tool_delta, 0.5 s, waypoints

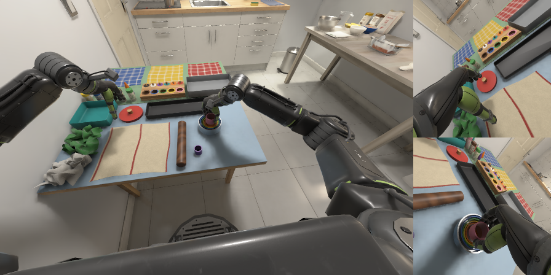R 20 448 463, 0 100 -1, -65 0 76, 41, tips 15 18 125, 21 74 126, 4 73 126, -12 67 122, -27 69 109. L -356 365 440, 0 100 -1, 14 -1 -99, 96, tips 15 12 123, 21 -106 124, 4 -106 125, -13 -107 122, -28 -104 102. Base. Camera 518, 0 79 61, 100 0 0

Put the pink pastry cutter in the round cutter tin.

R500500510500500500485t501510499i500493499m500496499r500500500l500500500 L500500500 B500500500
